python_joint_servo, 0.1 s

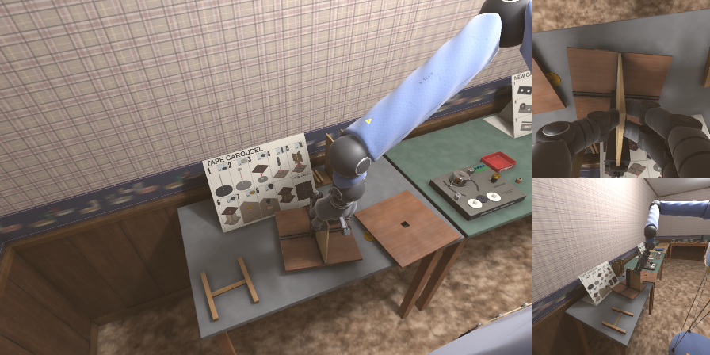R joints 103 3 -117 118 -67 -21 114, 614 133 239, 35 5 -93, 0 100 5, 0, tips 0 -12 175, 15 10 178, -15 11 177. Torso joints 812. Base. Camera 30 354 1017, 73 -6 -68, -16 -98 -8
arm.servo_j([1.792, 0.046, -2.034, 2.064, -1.173, -0.365, 1.995])
arm.gripper.move(0.000)
arm.move_thumb(0.000, -0.012, 0.175)
arm.move_index(0.015, 0.010, 0.178)
arm.move_middle(-0.015, 0.011, 0.177)
torso.move(0.812)
base.move(0.000, 0.000, 0.000)

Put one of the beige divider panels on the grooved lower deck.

arm.servo_j([1.789, 0.038, -2.041, 2.069, -1.179, -0.388, 2.014])
arm.move_thumb(0.000, 0.015, 0.160)
arm.move_index(0.015, -0.012, 0.166)
arm.move_middle(-0.015, -0.010, 0.167)
